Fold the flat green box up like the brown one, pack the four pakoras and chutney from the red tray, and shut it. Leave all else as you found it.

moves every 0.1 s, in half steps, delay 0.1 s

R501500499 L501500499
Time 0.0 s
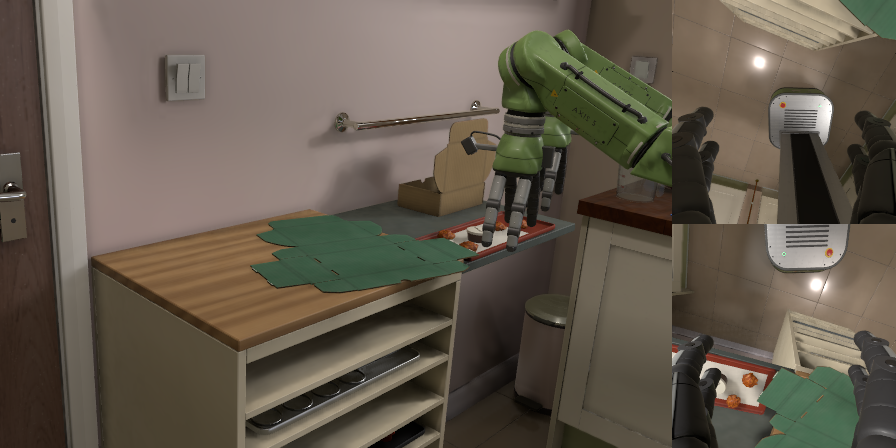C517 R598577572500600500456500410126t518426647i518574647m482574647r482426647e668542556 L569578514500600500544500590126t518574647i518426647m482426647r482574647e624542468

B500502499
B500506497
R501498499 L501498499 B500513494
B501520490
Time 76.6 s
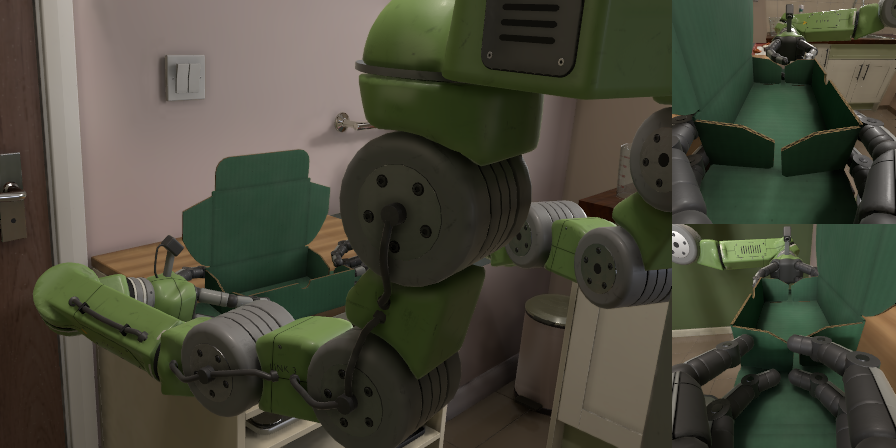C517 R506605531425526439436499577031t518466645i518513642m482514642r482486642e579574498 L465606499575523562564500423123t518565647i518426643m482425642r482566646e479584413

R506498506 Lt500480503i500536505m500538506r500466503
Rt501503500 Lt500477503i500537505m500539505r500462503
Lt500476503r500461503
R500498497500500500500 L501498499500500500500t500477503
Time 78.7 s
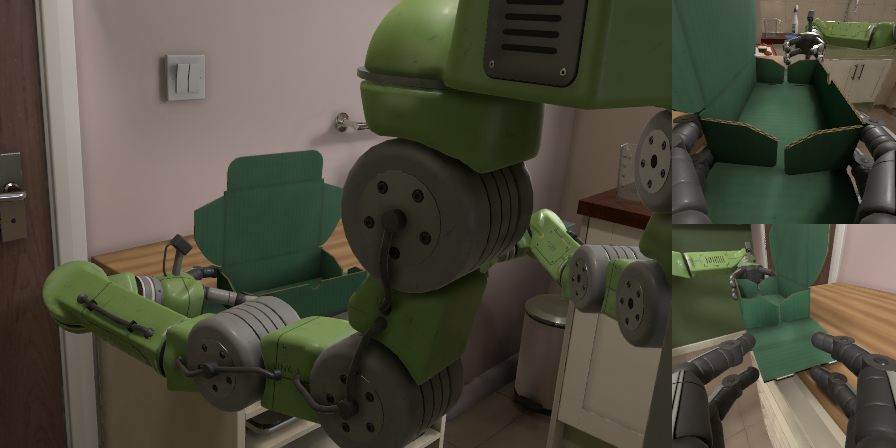C517 R539605540406518473472500596051t519466646i518534646m482534647r482466647e599586480 L468606500577522560562500421122t518567647i518429644m482427644r482568646e479583414

hold
R499500499
hold
hold
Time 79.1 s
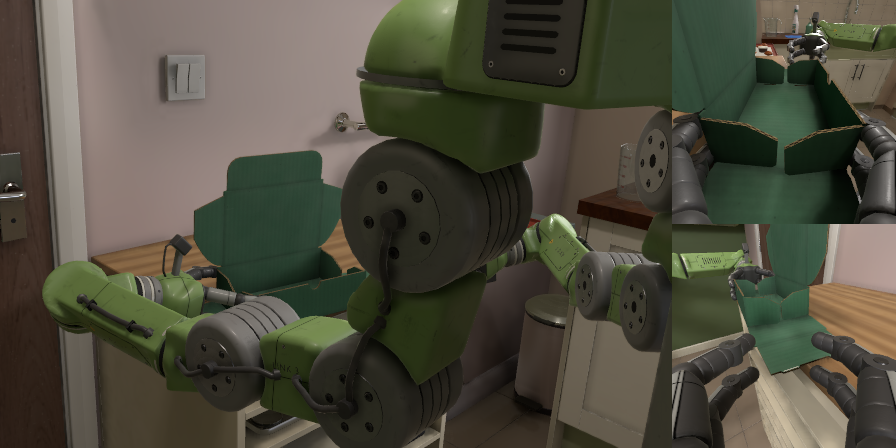C517 R541605540405518475474500597051t519466646i518534646m482534647r482466647e600586479 L467606500577523560562500421122t518567647i518429644m482427644r482568646e479583414

L503498494
L501498493
hold
hold
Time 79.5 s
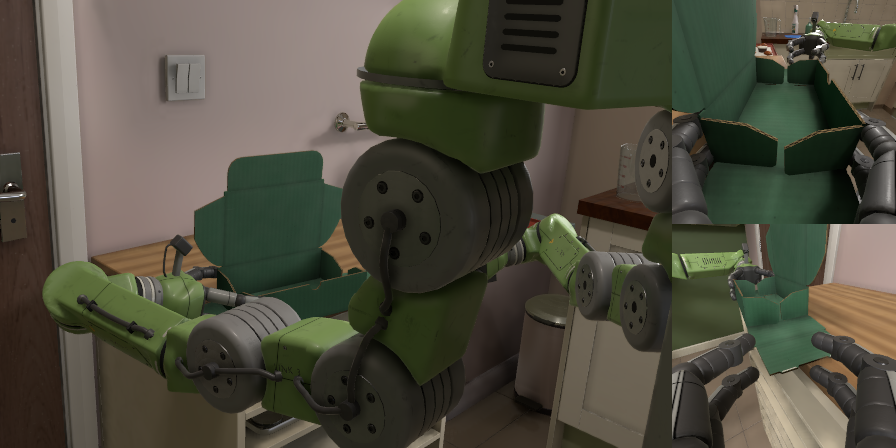C517 R541605540405518474474500597051t519466646i518534646m482534647r482466647e600586479 L468606499577523560562500421122t518567647i518429644m482427644r482567646e480584413

R512516484500502500500 Lt500478503m501533505r501464503
R523536470500506500500i500499500m500499500r500501500
R520546470500508500500t500501500
R512548478500506500500
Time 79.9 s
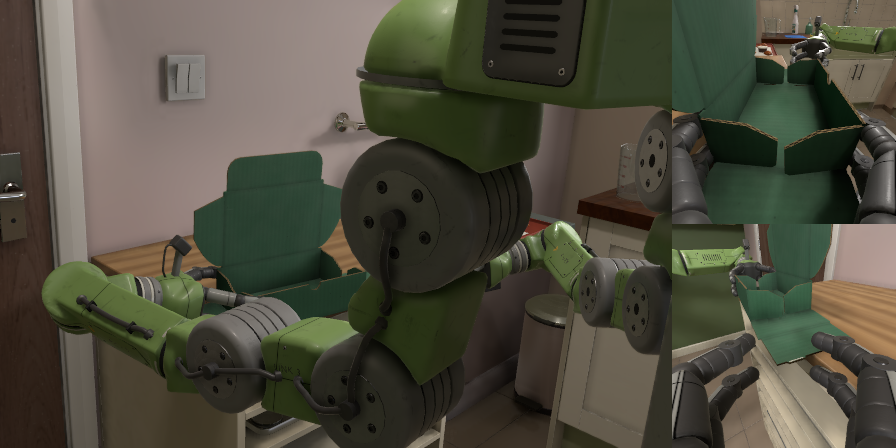C517 R543609537404518477476500597051t519466646i518534646m482534647r482466647e601588475 L468606499577523560562500421122t518567647i518429644m482427644r482567646e480583413

R500552483 Li501531504r501464503
R487550485
R480530484
R477510481
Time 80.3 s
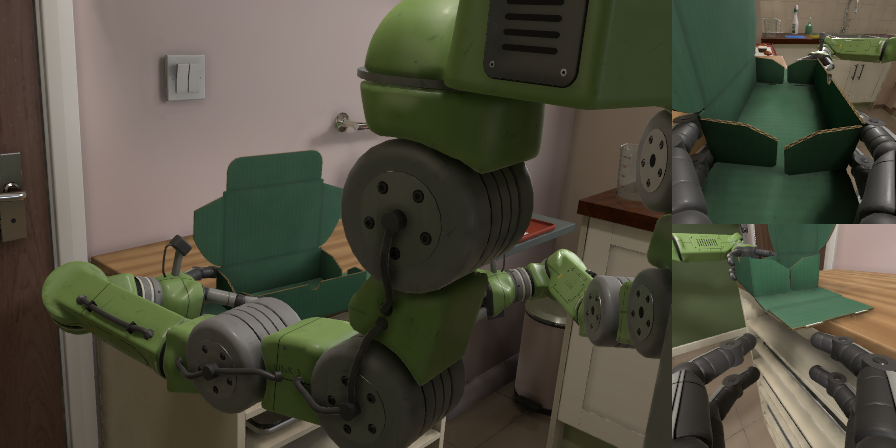C517 R543620533404518479479500598050t519467646i518533646m482533647r482467647e601593471 L468606499577522560562500421122t518567647i518429644m482427644r482567646e479583413

R475500477 Lm501532505r501463503
R473492477503500500500 Li501530504m501532505r501464503
R478470488513494498500
R487448499524488495500
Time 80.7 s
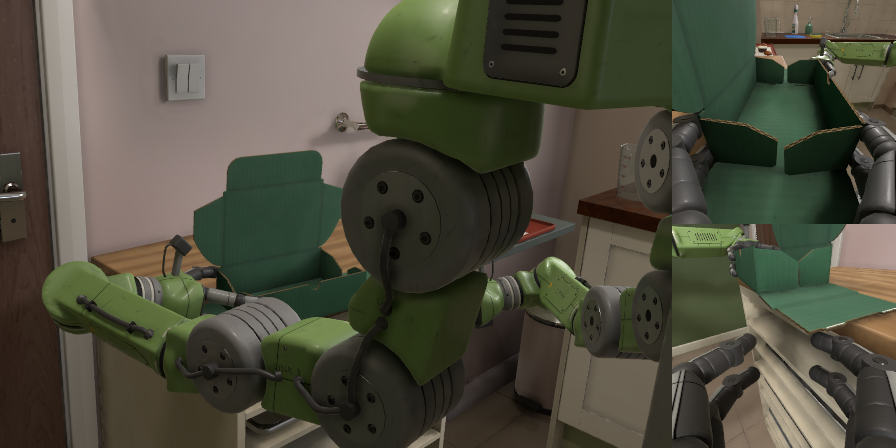C517 R537621529404518479479499598049t519467646i518533646m482533647r482467647e599594467 L468606499577523560562500421122t518567647i518429644m482427644r482567646e480583413

R490440504528484494500 L501498499
R489444506530482492500 Li501530505m501531505r501464503
R487450505530482492500
R486458503531484494500i500501501
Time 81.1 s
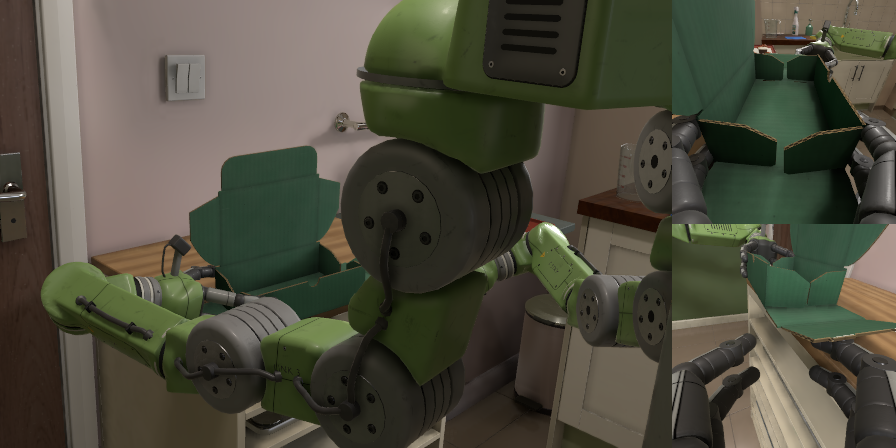C517 R535610530408527473468482593049t519467646i518532646m482533647r482467647e598590469 L467606499577522560562500421122t518566647i518428644m482426643r482567646e479583413

R485468505531482496500
R485474507531478502500
R483480509531478505500
R482482510533478503500
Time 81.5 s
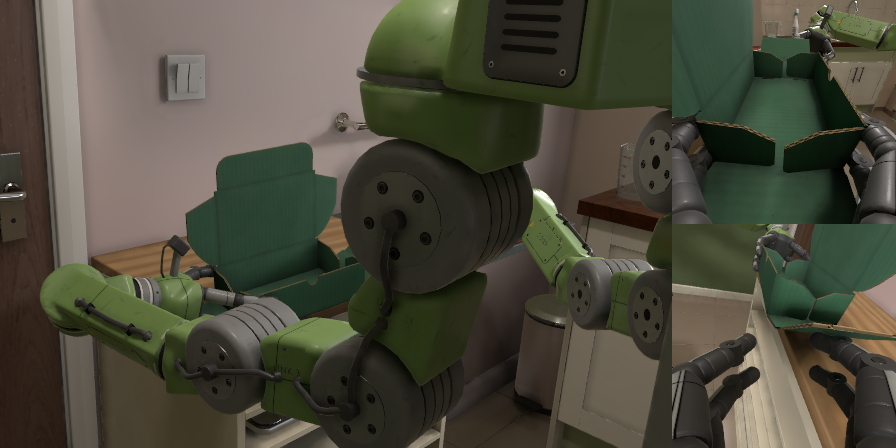C517 R532603531412536468455463581048t519467646i518531646m482533647r482467647e595587474 L467605499577521561562500422124t518567647i518427643m482425643r482566647e479584413

R482484510533478503500i500504501 Lt500477504i501533506m501534506r501465503
R482484510531480505500 Li501534506m501535506r501465503
R480486509530480503500i500506501
R482486508531478502500 Lt500474504i501537506m501538506r501463502
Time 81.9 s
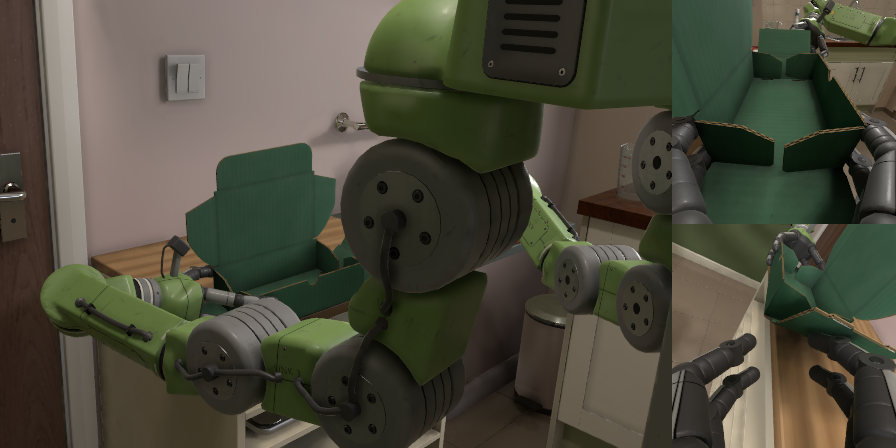C517 R528600534417542464445444562046t519467646i518530646m482533647r482467647e593584481 L467606499576521561562500422125t518567647i518426643m482424643r482565647e480584413

R483488506533478503500i500506500 Lt500475502i501538505m501539505r501460501
R485488505533480503500i500505500 Li501539505m501540505r501459501
R483486503531478505500 Lt500475503i501540505m501540505r501459501
R483486500527476506500 Li501539505m501540505r501460501
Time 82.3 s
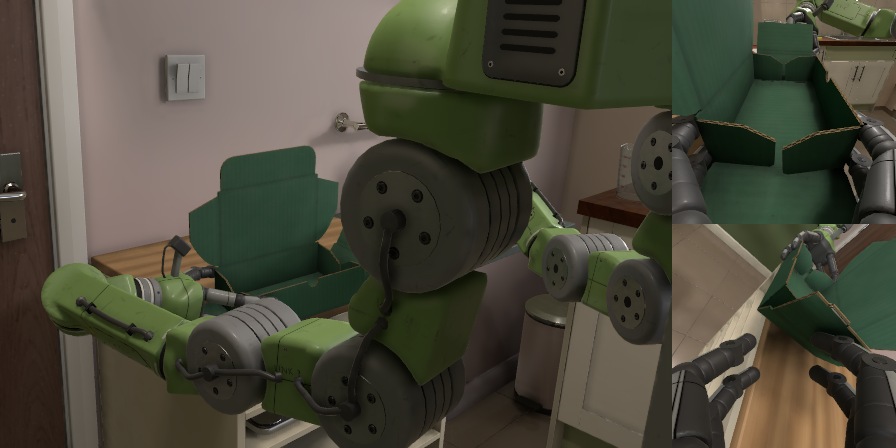C517 R524598536422549462438431537050t519467646i518534647m482533647r482467647e590582485 L467606499577522561562500422122t518565647i518427643m482425643r482565647e480584413

R484486499526478508500 Lt500476503i501538506m501538506r501461502
R483488498528478508500 Lt500477503i501536506m501536506r501463502
R483488498528476508500 Lt500478503i501535506m501535506r501464502
R483488495527476506500i500502500 Lt500483503i501526506m501526506r501473503
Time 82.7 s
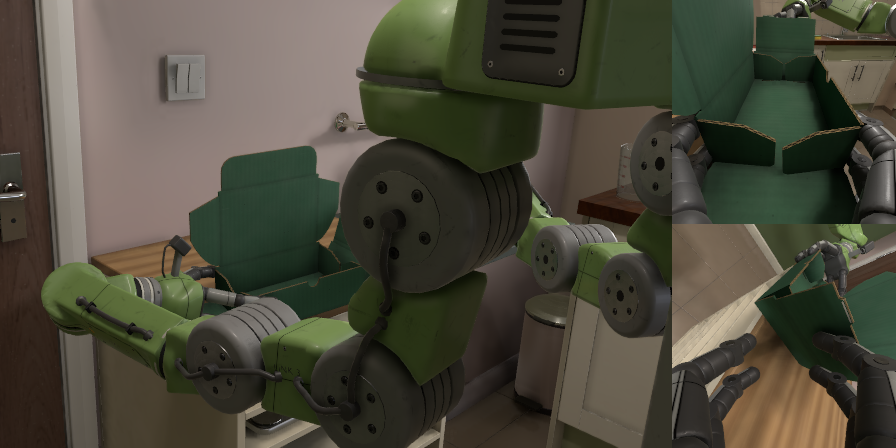C517 R520595536427554459438422507051t519467646i518534647m482533647r482467647e586579489 L468606499577522560562500421122t518565648i518427643m482425643r482566647e480584413

R481488493527476506500 L501498499501500499500t500494501i500509503m500509503r500491502
R481488493528476508500 L501498499503500497500t500501500i500499500m500499500r500501500
R481490493528478508500i500501500 L501500499504500496500t500501500i500499500m500499500r500501500
R483492492524480506500 L501500499503498494500t500501501i500498500m500498500r500501501
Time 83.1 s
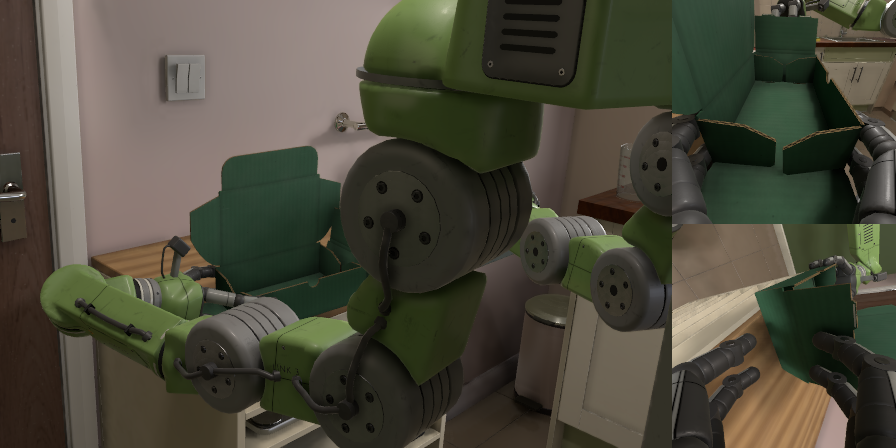C517 R517594536431559458443420482051t519467646i518535646m482533647r482467647e583578491 L467606499577520560561501421124t518567647i518426643m482424643r482567647e479584413

R490494493516486504500 Lt500501501i500498500m500498500r500501501
Ri500500501 L501498499501500499500t500505500i500494500m500496500r500505500
Lt500511496i500493499m500496499r500509497
Ri500500501 L501498499t501512495i500496500m500499501
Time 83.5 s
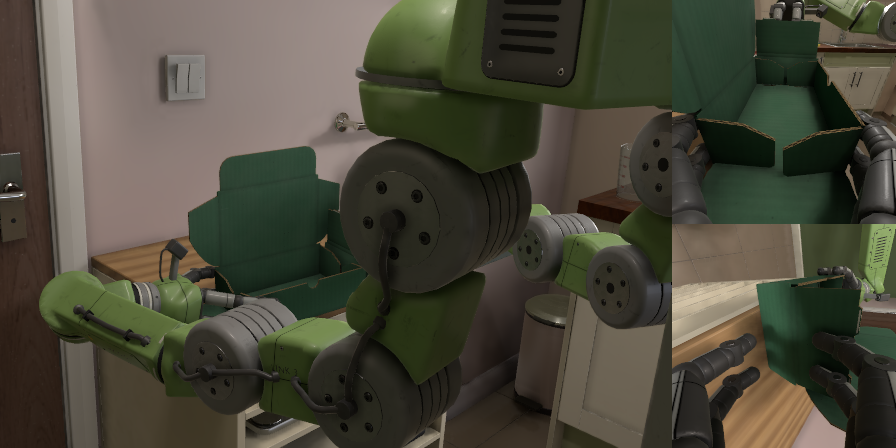C517 R514593535433562458448421467051t519467646i518534646m482533647r482467647e581577491 L467606499578517561561500421126t518571647i518422643m482421642r482570647e479584413

Lt501510495i500501501m500501501
Li500504503m500502502
Ri500501500 Lt500499500i500505503m500502501
Lt500496502i500506503m500502501
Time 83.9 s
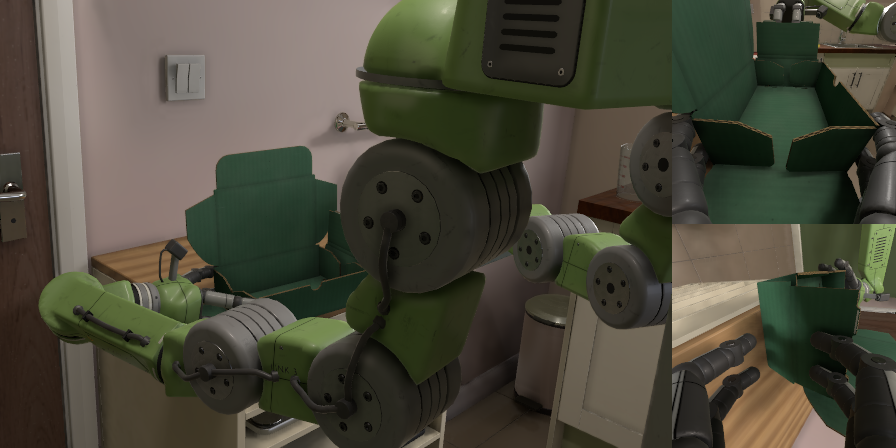C517 R514593535433562458448421467049t519467646i518533647m482533647r482467647e581577491 L467606499578517561562500421126t519583642i518417642m482420643r482578644e479584413

hold
R494498489503500497500i500502500 Li500506502
R472498468507496490500 Lt500497501i500505502
R458500454511494483500 Li500505502
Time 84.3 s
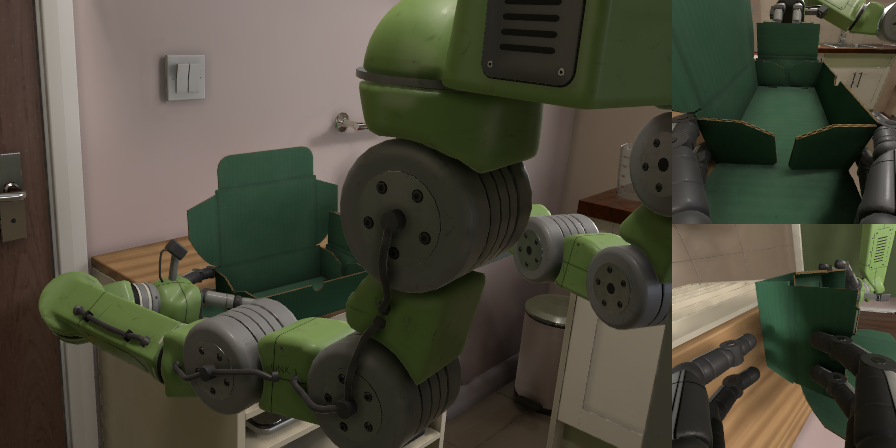C517 R514593534434562459447422466049t519467646i518532647m482533647r482467647e581577491 L467606499578517561562500421126t519581643i518420644m482421644r482578644e479584413

R461500457512492481500i500503500 Lt499497501
R469502468514494480500
R483506481515496478500 Lt500497502
R491508489515498478500i500503500m500502500 Lt500497502i500503501
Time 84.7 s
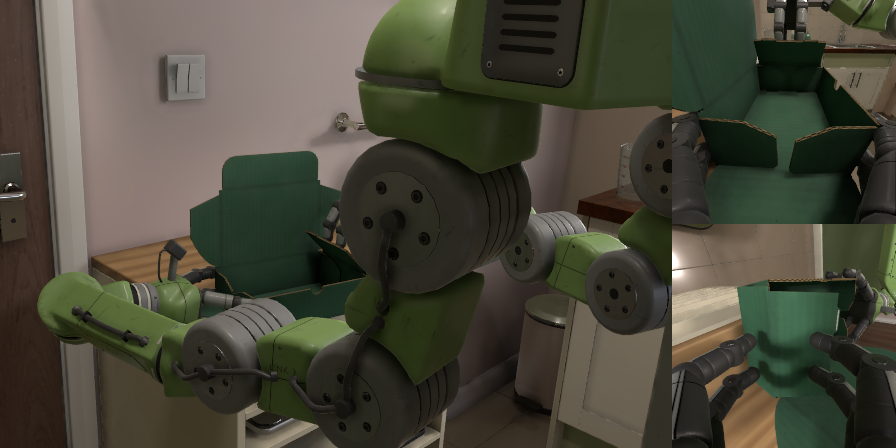C517 R506593526445574462439433457049t519467646i518533646m482531646r482467647e574575487 L467606499578517560561500421126t518580643i518422644m482421644r482578644e479584413

R496510493516500477500i500501500m500503500e478484488
R498510496515500481500i500499500e484482488 Lt500496502e499496501
R500506497i500498500m500502501 Lt501497502
R501504499503500497500
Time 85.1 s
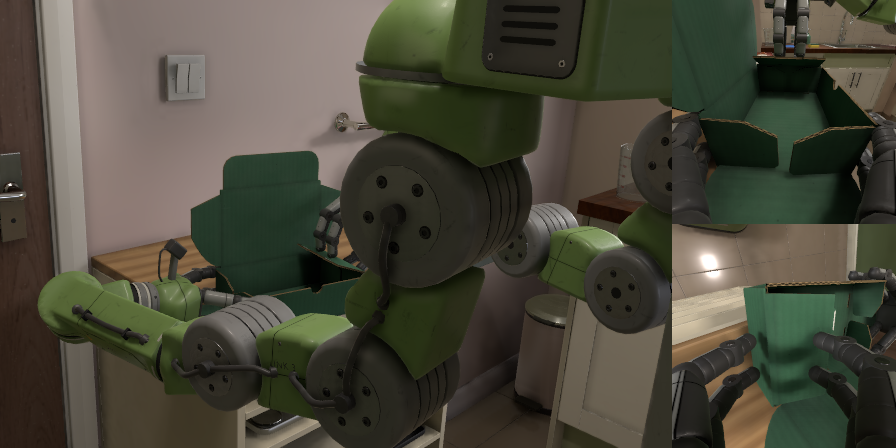C517 R504596525458586470430448450052t519467646i518535646m482533646r482467647e570572484 L467606499578517560561500421126t518580644i518423645m482421644r482578644e479583414

Li500501500
R501500499i500498500 Lt500497501
hold
R500502497503500497500t500501500i500498500m500498500r500502500
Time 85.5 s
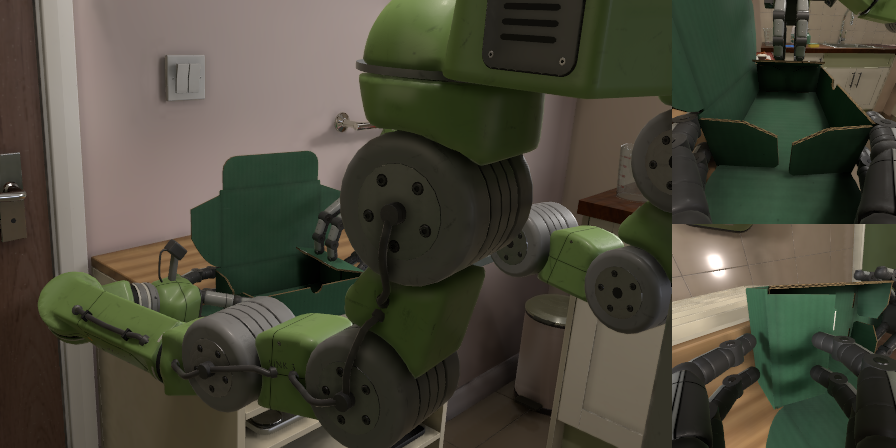C517 R504596525459586471430450450050t519467646i518534647m482534647r482467647e570572484 L467606499578517560561500421126t519579644i518423644m482421644r482578644e479583414

R498508496505500491500t500505499i500492498m500492498r500508498 Lt500498500i500500501
R496514496510500487500t500511497i500484496m500483496r500517496
R497516497511500486500t500518495i500474492m500473492r500526492 Lt500499500
R496518496512500484500t500516496i500478494m500477493r500522493e483492489 Le499502501
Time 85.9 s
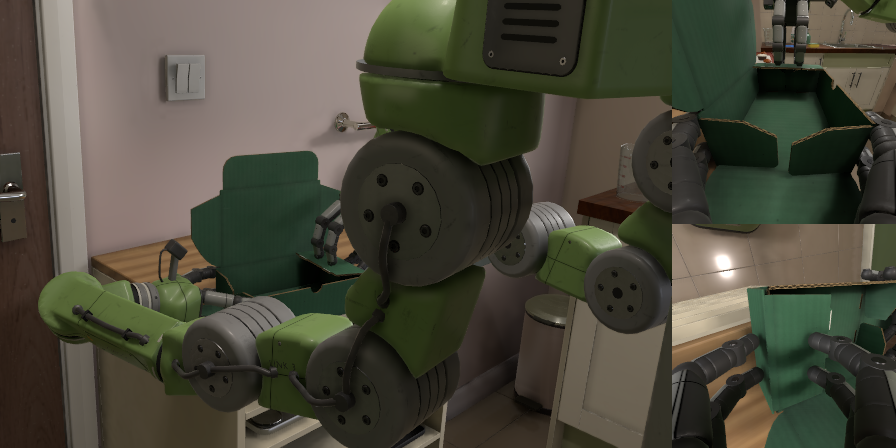C517 R504598525464590474427456448040t519472645i518528645m482528645r482474645e568572483 L467606499578517560561500421126t519577644i518421644m482421644r482578644e479583414

R494520494514500480500t500494503i500508504m500507503r500493503e481490485 Lt500501500e499504501
R494522492514500480500t500491504m500513505r500490504e480494486 Le499504501
R494526492511500483500t500490505i500516506m500516506r500488505e484502488 Li500503501e500504503
R499518499510500487500t500502500i500498500m500498500r500502500e488502492
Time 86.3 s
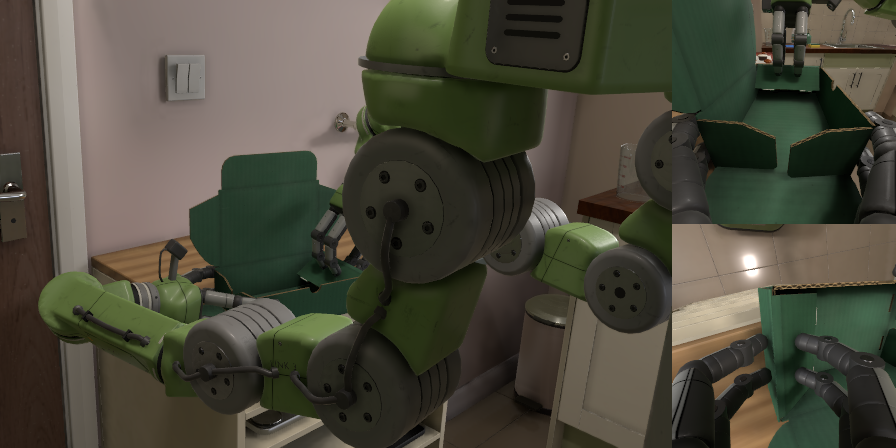C517 R503602525476596484422471445030t519475646i518522645m482522645r482477645e565570480 L467606499578517561562500421126t518578644i518420644m482421644r482578644e479584413

R503512500508500488500t500508498i500488498m500489498r500511498
R506510500508500488500i500487497
R506506500508500488500 Lt500501500
R506504500508500488500t500503499i500493498m500493498r500506498 Lt500501500
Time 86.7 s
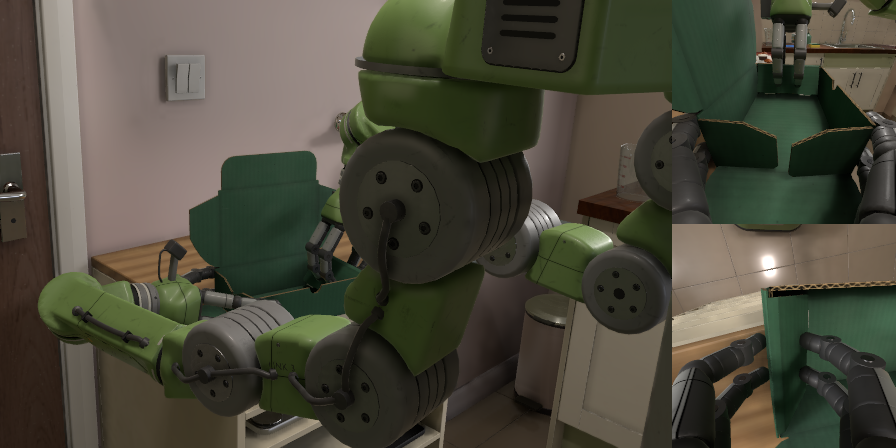C517 R503605525486598490419482443026t519478646i518521646m482521646r482479646e562570478 L467606499578517561562500421126t518579644i518421644m482421644r482578644e479584413

R506504500507500490500t500503499i500493498m500492498r500506498 Lt500499500
R506504500507500493500t500504499i500492497m500492497r500507498 Lt500499500
R504502501507500493500t500506499i500489497m500489497r500510498
R504502501505500491500t500506499i500489497m500489497r500510498
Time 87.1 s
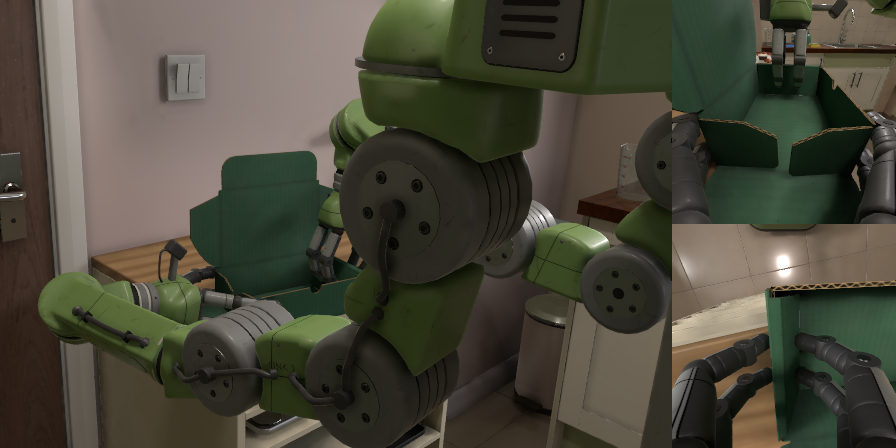C517 R504606525493600495418492443019t519482645i518517645m482517645r482483644e560570477 L467606499578517561562500421126t518579644i518422644m482421644r482578644e479584413

R504502498505500491500t500506498i500488496m500487496r500511497
R506502500505500491500t500507497i500487495m500486495r500512495
Rt500508497i500486495m500485495r500514495
R504500501t500509497i500485494m500484494r500515494
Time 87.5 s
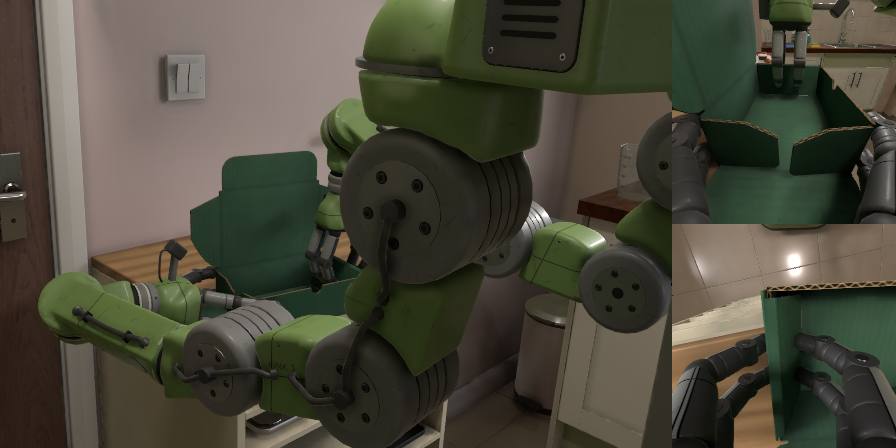C517 R504606525499600500418499443017t519483645i518516645m482517645r482484645e559569476 L467606499578517561562500421126t518579643i518422644m482421644r482578644e479584413

R504496501t500510496i500484493m500483493r500516493 Li500499500
Rt500511496i500483493m500482493r500518493
R503496500t500512495i500483493m500482492r500519492
Rt500513495i500482492m500481492r500520491
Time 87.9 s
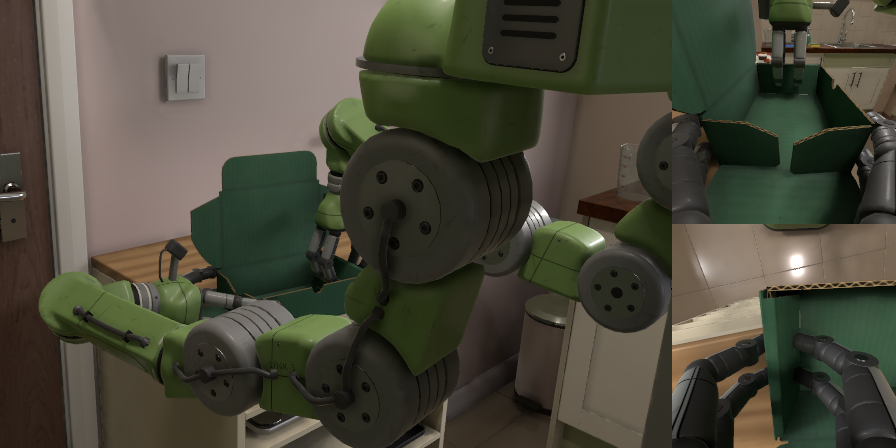C517 R504606526500600500418500443016t519483645i518515645m482515645r482484645e558569477 L467606499578517561562500421126t518579643i518421644m482421644r482578644e479584413

Ri500481491m500480491r500522490
Rt500514494i500479491m500479490r500523490
Rt500515493i500478490m500477489r500524489
hold
